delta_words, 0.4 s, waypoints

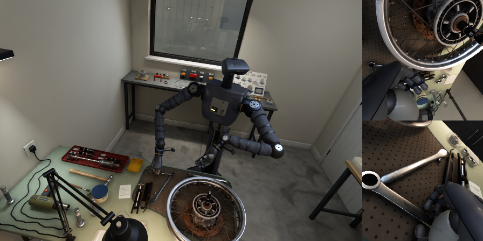R -46 1157 1046, 0 100 0, -8 0 -100, 17, tips 17 24 106, 17 69 107, 6 43 74, -10 40 66, -21 39 60. L 207 859 877, -82 0 -58, 1 -100 0, 32, tips 15 -24 124, 21 -70 126, 4 -70 126, -13 -71 122, -27 -72 109. Base. Camera 1157, 6 54 84, 99 -11 0

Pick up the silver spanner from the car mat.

R down 2 tipaway 0 close 8t500505500i500493501m500500500r500500500l500500500 L near 1 open 1t500501500m500500500l500500500 B500500500
